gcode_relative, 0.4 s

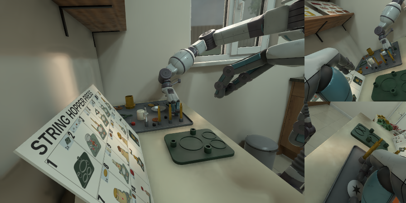R 605 -344 5, 0 0 -100, -10 99 0, 24, tips 24 26 134, 25 88 135, 9 55 90. L 535 192 233, 26 -36 -90, -51 73 -45, 119, tips 21 14 152, 30 -130 154, 6 -130 154. Base. Camera 742 435 344, -1 -95 -30, -100 4 -7

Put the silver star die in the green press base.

T1 G91 G1 X-0.6 Y0.4 Z13.7 A0.0 B0.0 C-1.5 S9.1
T1 M100 (thumb) 0.1 2.7 -0.8
T1 M100 (index) 0.6 -2.6 -1.1
T1 M100 (middle) 0.0 0.3 -3.5
